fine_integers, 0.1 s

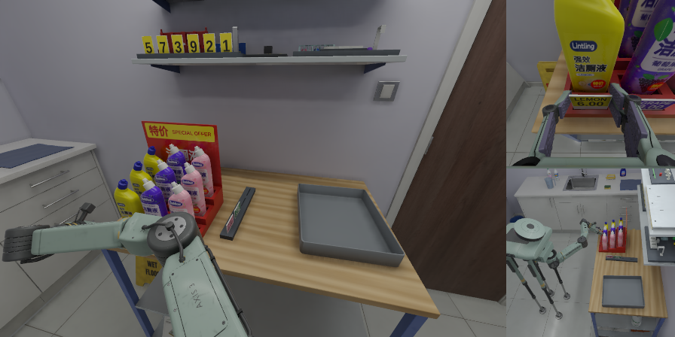R 536 662 66, 81 14 -58, 17 -99 0, 63. Base. Camera 240 34 557, 83 33 -46, 37 -93 0
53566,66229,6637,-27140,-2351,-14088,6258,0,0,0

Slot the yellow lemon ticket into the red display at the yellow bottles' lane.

53667,66291,5979,-27121,-2345,-14106,5292,15,-3,-1
